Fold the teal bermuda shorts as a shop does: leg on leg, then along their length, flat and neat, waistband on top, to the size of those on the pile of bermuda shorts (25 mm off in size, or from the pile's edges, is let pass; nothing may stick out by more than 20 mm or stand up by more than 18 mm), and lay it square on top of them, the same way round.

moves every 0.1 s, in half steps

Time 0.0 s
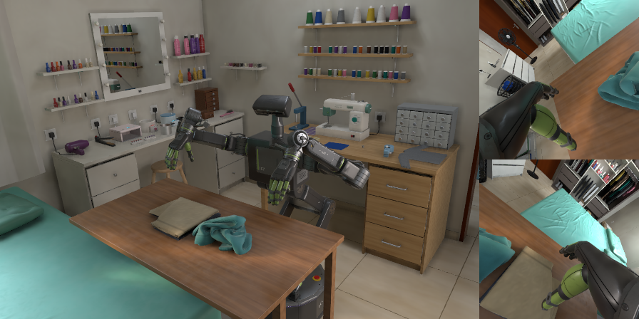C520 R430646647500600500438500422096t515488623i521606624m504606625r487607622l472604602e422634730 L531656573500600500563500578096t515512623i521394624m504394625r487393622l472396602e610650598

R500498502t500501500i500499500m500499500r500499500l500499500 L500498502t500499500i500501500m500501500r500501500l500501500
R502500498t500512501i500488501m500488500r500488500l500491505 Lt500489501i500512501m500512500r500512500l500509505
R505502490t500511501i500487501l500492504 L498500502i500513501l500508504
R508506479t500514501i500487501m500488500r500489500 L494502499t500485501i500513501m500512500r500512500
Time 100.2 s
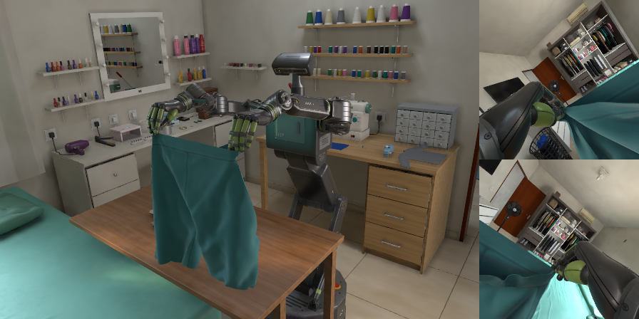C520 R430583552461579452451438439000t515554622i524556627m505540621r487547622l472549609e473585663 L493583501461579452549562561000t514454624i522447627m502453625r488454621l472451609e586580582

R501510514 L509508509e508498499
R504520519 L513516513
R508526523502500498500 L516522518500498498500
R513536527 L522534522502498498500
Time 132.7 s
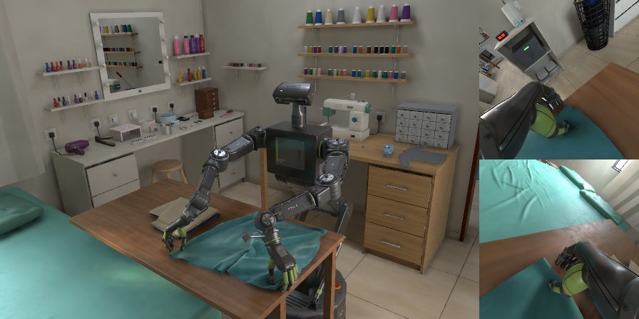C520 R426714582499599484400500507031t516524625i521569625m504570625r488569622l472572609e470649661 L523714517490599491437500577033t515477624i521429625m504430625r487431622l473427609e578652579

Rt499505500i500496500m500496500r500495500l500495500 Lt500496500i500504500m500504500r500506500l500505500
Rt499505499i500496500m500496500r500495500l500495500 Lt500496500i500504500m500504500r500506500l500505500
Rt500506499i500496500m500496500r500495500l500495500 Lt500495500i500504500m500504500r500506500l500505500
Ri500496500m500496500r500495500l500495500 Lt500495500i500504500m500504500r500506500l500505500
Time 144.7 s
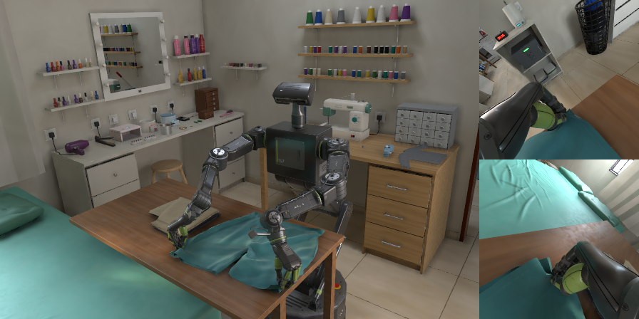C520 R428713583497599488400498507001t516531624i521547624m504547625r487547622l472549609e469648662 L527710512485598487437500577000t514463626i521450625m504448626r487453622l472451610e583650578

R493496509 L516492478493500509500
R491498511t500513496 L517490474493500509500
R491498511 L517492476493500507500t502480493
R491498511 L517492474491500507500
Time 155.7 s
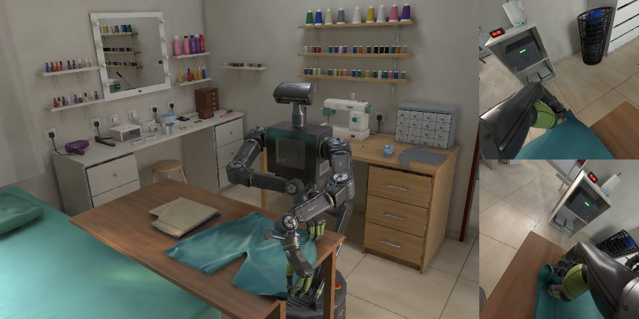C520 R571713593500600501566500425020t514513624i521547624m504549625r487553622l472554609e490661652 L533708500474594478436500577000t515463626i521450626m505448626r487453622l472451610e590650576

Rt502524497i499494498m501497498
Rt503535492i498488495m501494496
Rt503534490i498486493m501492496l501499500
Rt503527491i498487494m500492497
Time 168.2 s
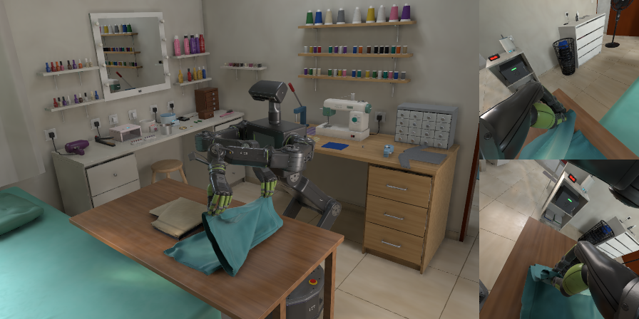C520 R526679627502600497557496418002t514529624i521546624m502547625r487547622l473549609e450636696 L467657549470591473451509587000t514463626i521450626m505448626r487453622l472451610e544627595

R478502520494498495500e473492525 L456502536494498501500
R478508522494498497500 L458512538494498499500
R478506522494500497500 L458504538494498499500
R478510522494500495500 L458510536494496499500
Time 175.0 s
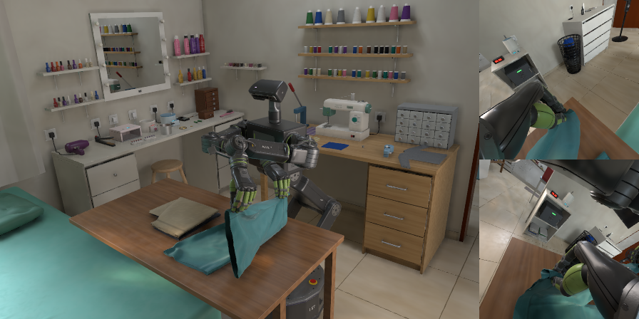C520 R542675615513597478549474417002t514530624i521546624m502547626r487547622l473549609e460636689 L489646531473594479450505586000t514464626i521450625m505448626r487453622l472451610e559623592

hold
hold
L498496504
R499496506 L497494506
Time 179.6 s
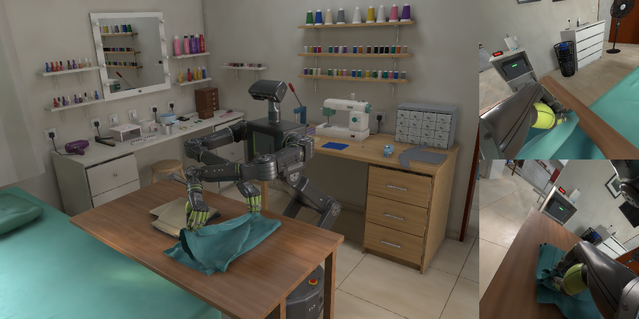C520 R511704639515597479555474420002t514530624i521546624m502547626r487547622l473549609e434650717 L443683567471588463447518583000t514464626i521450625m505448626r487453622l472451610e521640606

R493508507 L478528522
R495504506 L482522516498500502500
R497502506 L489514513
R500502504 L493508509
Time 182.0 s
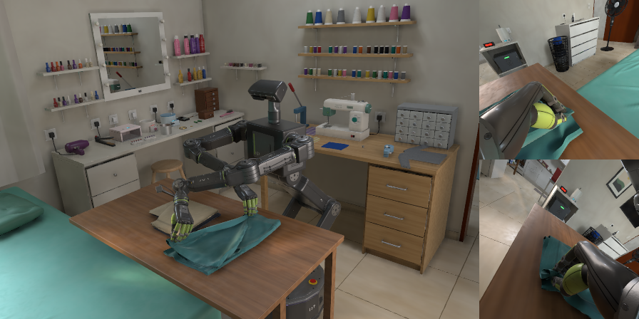C520 R508709642515597479555474421002t514530624i521546624m502548626r487547622l473549609e432652721 L425700578466587464448514584000t514464626i521450625m505449626r487453622l472451610e504650625

R497504506 L476524516
R499502506 L481520512
R499502506 L485516511500500502500
L489512507
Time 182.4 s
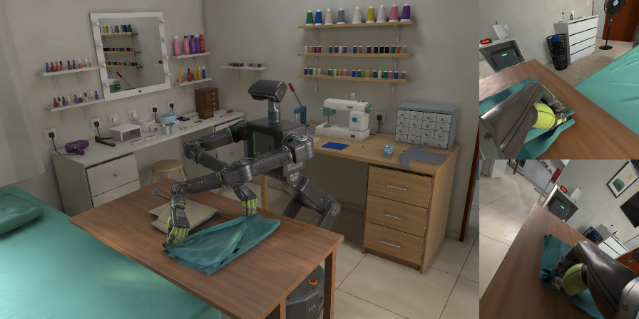C520 R507710643514597479555474421002t514530624i521546624m502548626r487547622l473549609e432653722 L419705581465587465449513585000t514464626i521450625m505448626r487452622l472451610e498654637

R502500504 L495506506500500502500t503477492i499510496m500506497e482506562
L502500504500500502500t504474490i499512495e491504531
Lt504471489i499514495m500507497
Lt504469487i499515494m500508496
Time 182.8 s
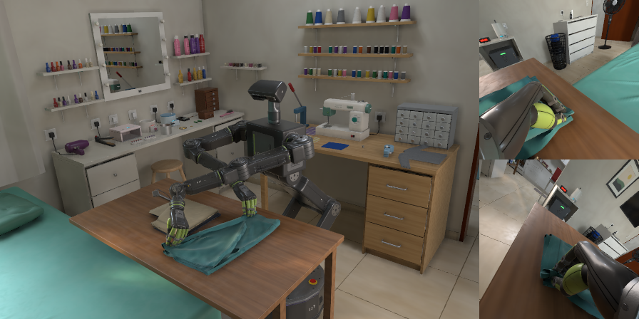C520 R507710643514597479555474421002t514530624i521546624m502548626r487547622l473549609e432653723 L418706582464587466449512585000t514463626i521450626m504448626r487453622l472451610e495655646

Lt505466485i498516493
Lt505465484i498518492m501509495
hold
hold
hold
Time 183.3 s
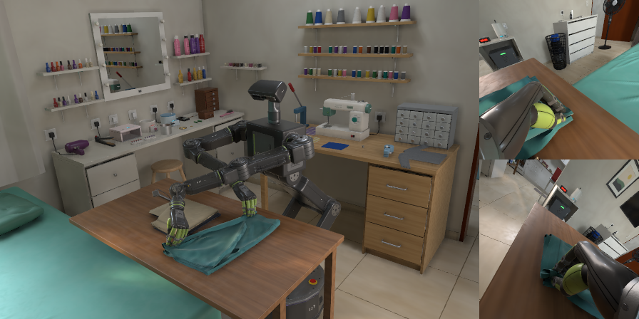C520 R507710643514597479555474421002t514530624i521546624m502548626r487547622l473549609e432653723 L418706582464587466449512585000t512462626i520449626m504449625r487453622l472451610e495655646

hold
R506496501 L506490499e507498467
R506494501 L509484495e522490436
R508492499 L515476487
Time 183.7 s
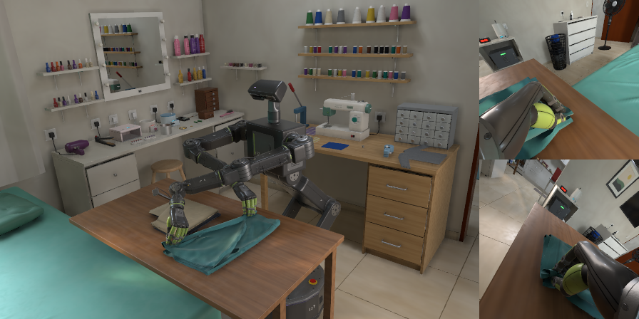C520 R507709643514597479555474421002t514530624i521546624m502548626r487547622l473549609e432653723 L419705581464587465449513585000t512462626i519449626m504449625r487453622l472451610e497654639

R512488497 L524472484
R515482495 L528460481
R515478493 L530452479
R517476492 L535448475500500498500
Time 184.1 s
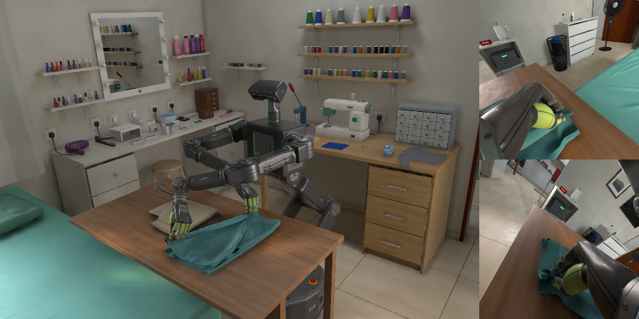C520 R509706641514597479555474421002t514530624i521546624m502548626r487547622l473549609e432651721 L424697577464587466449512585000t512462626i519449626m504449625r487453622l472451610e504649625

R519476492 L535448473
R519474490500502500500 L537448472
R517474490 L537446474
R519474488 L539448474
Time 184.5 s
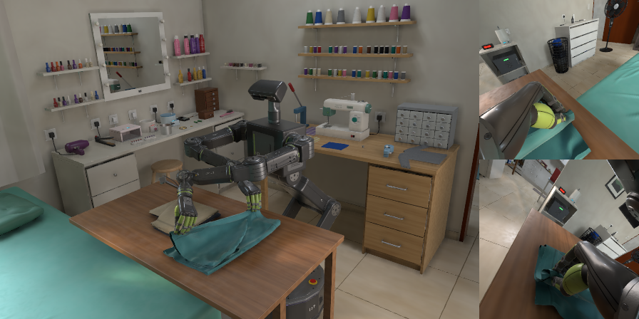C520 R512702639514597479555474420002t514530624i521546624m502548626r487547622l473549609e434649717 L430688572464587466449513585000t512462626i519449626m504449625r487453622l472451610e511644615

R519474488 L537448472
R519472488 L539450472502500498500
R519472488498502500500 L539450472e531466471
R521472488 L539450472e533468473
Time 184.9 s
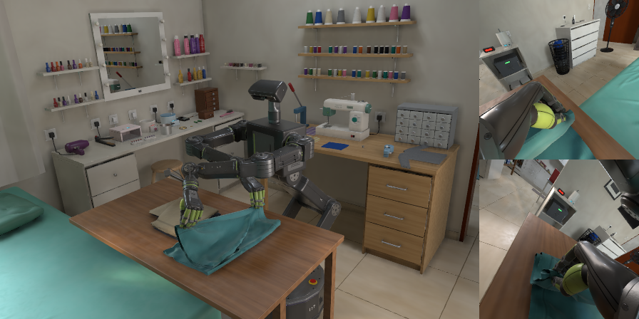C520 R516696636514597478554474420002t514530624i521546624m502548626r487547622l473549609e436646713 L438677566465588467450512585000t512462626i519449626m504449625r487453622l472451610e518638608

R519472488500502500500 L539448472502498498500
R521470488 L541446470
R521470486500502500500 L541446470502500498500
R524470484 L541448470502500498500
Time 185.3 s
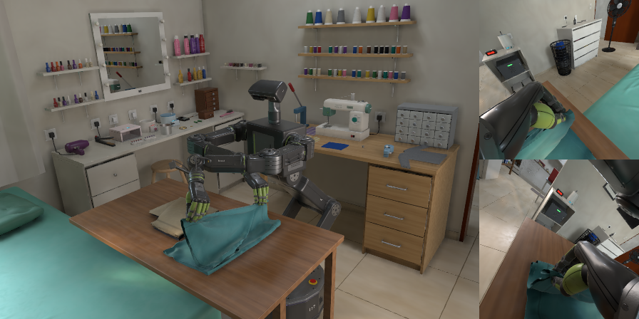C520 R520690632514597478553474419002t514530624i521546624m502548626r487547622l473549609e439643708 L446667559466589468450511586000t512462626i519449626m504449625r487453622l472451610e526633603

R524468484500502498500 L541450470
R524470484 L541452470502500500500
R523472486500502500500 L541454470502500498500
R526472484 L543456468
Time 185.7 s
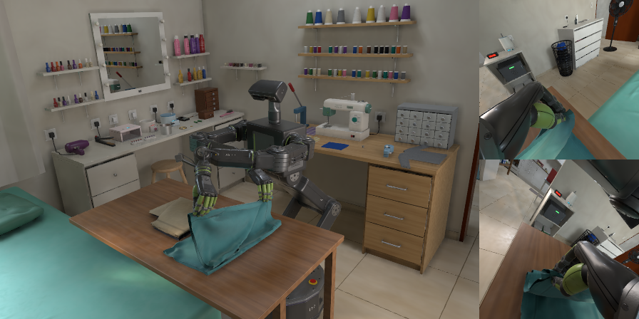C520 R525684628514597479552474419002t514530624i521546624m502548626r487547622l473549609e443639703 L454658552467590470450510586000t512462626i519449626m504449625r487453622l472451610e532629599

R526472484498502500500 L543460468502498498500e531476489
R526476484 L543464468e531480489
R524478484500502500500 L545466468502500500500
R526478484500502500500 L546470466502500500500
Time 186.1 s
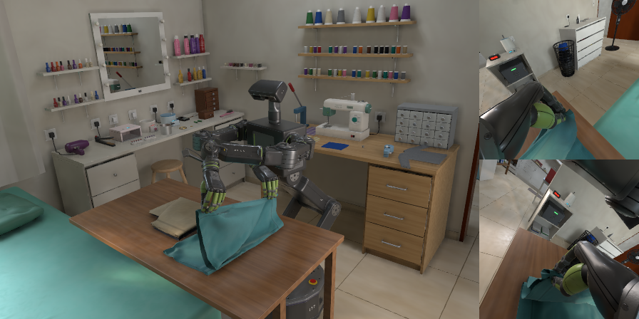C520 R530680624513597478551474418002t514530624i521546624m502548626r487548622l473549609e448636699 L463652545468590472450509586000t512462626i519449626m504449625r487453622l472451610e539625597

R526478484 L548472465502500498500
R526480484498502498500 L548472465504500498500
R526482484 L550472465
R526484484 L550476465502500500500
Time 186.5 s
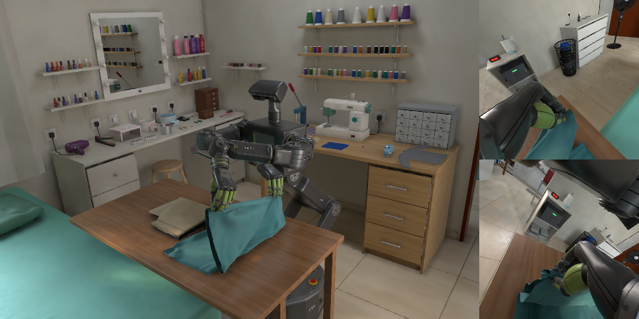C520 R536676620514596477550473418002t514530624i521546624m502548626r487548622l473549609e453634695 L473647538469591474450507586000t512463626i519449626m504449625r487453622l472451610e546624595

R528484485500502500500 L550478463502500498500
R528484485498504500500 L550480463
R525486486 L546482466502500500500e527490495
R521488488 L541486472502498500500
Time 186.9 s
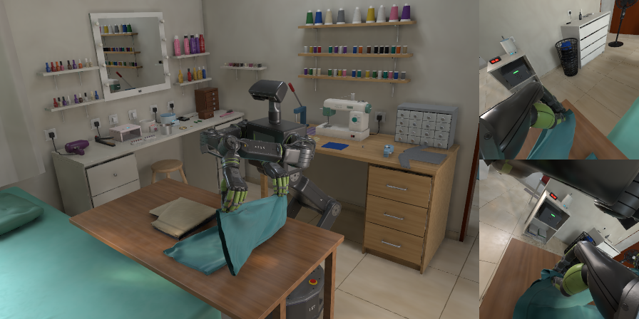C520 R541673616513596476549473417002t514530624i521546624m502548626r487549623l473549609e458632691 L482645530469592476450506586000t512463626i519449626m504449625r487453622l472451610e552623593

R517492492 L534488477502498500500
R513494495 L524490484
R508496499500502498500 L517492492500500500500
R506496503 L510494497
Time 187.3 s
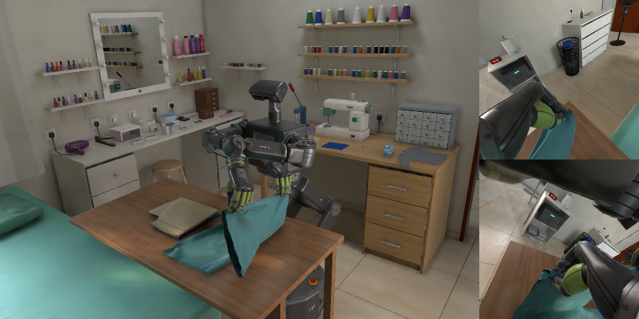C520 R543672614514596476548473417002t514530624i521546624m502548626r487549623l473549609e461632689 L487644526470593477450505586000t512463626i519449626m504449625r487453622l472451610e555622593

hold
hold
hold
hold
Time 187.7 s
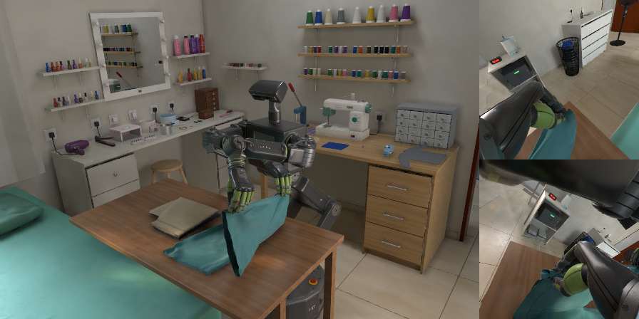C520 R543672614514596476548472417002t514530624i521546624m502548626r487549623l473549609e461632689 L487644526470593477450505586000t512463626i519449626m504449625r487453622l472451610e555622593

hold
hold
hold
hold
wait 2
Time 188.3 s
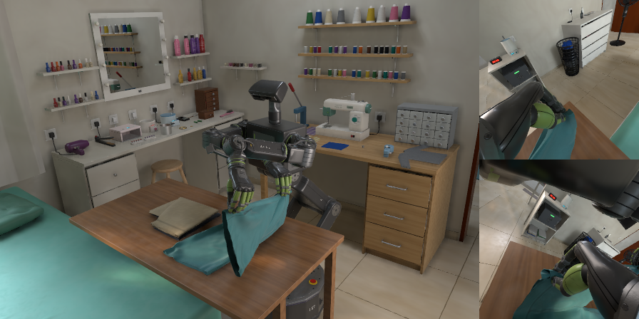C520 R543672614514596476548472417002t514530624i521546624m502548626r487549623l473549609e461632689 L487644526470593477450505586000t512463626i519449626m504449625r487453622l472451610e555622593

hold
hold
hold
hold
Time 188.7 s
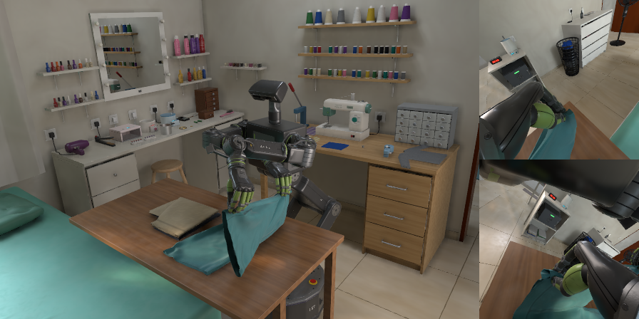C520 R543672614514596476548472417002t514530624i521546624m502548626r487549623l473549609e461632689 L487644526470593477450505586000t512463626i519449626m504449625r487453622l472451610e555622593

hold
hold
hold
hold
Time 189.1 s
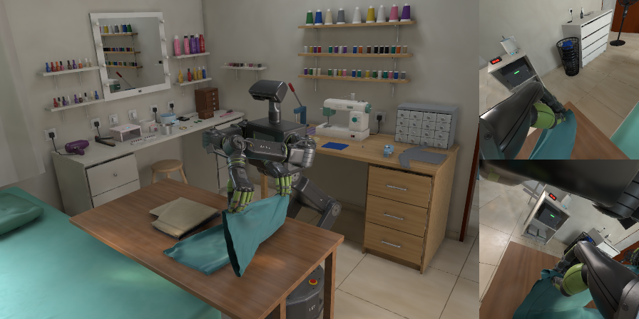C520 R543672614514596476548472417002t514530624i521546624m502548626r487549623l473549609e461632689 L487644526470593477450505586000t512463626i519449626m504449625r487453622l472451610e555622593

hold
hold
R501502506 L502498502
R501506506 L502502502
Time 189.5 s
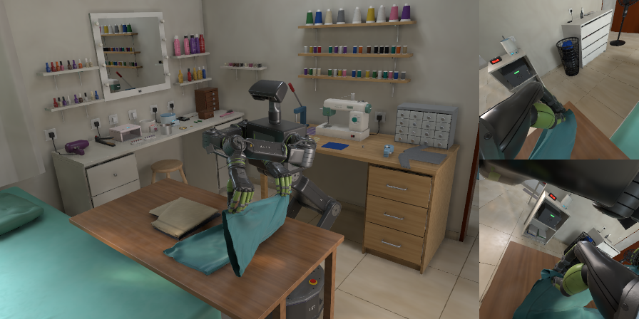C520 R543672614514596476548472417002t514530624i521546624m502548626r487549623l473549609e461632689 L486644526470593477450505586000t512463626i519449626m504449625r487453622l472451610e555623593

R502512504500500500500 L502508504
R502518504 L501514506
R501522506 L497518508498498500500
R501524506 L493522509
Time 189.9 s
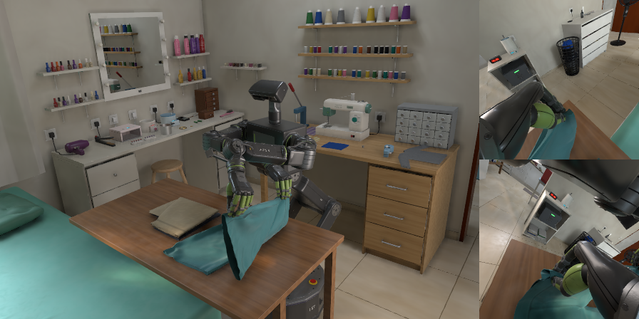C520 R543676614514596476548472417002t514530624i521546624m502548626r487549623l473549609e461634689 L486648527470592476449506586000t512463626i519449626m504449625r487453622l472451610e556624592

R499526506 L491524513
R497526508 L488524515498500500500
R493524511 L484522519496498500500
R490522515500498500500 L480518522
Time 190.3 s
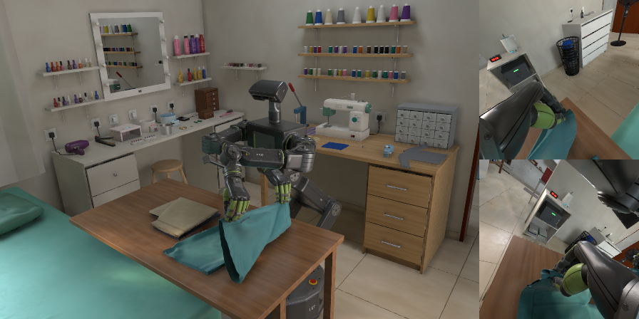C520 R543681615514596476548472417002t514530624i521546624m502548626r487549623l473549609e460637689 L483653529470592475449507586000t512463626i519449626m504449625r487453622l472451610e555627592

R484520519 L473516527
R482518520e479530512 L471518527498498500500
R480518522e478546516 L471518529e480506504
R480520522500498500500e480538516 L473518529496500502500e486502503
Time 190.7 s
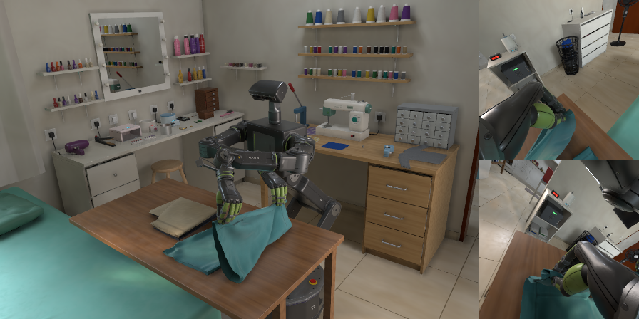C520 R538686618514596476549472418002t514530624i521546624m502548626r487548622l473549609e456643692 L476658535471592474449508585000t512462626i519449626m504449625r487453622l472451610e550629592

R480520520 L473518527
R482522522 L473522527496500502500
R480520522 L473522527
R478520522500498500500 L473522527
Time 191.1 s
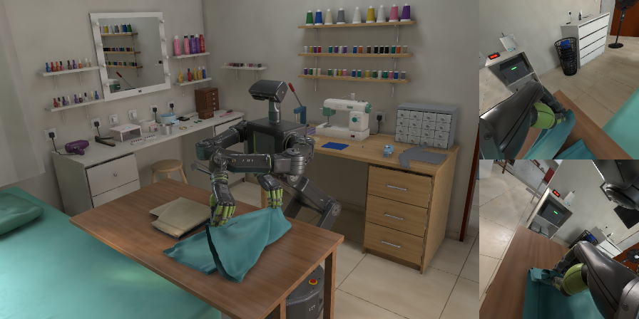C520 R534690622514596476550472418002t514530624i521546624m502548626r487548622l473549609e451647696 L469664540469591472449509586000t512462626i519449626m504449625r487453622l472451610e547630593

R480520522e482528520 L473520527496500502500
R480520522e484544522 L475520526
R482516520e486536521 L480516522
R486512517 L484512519498498500500
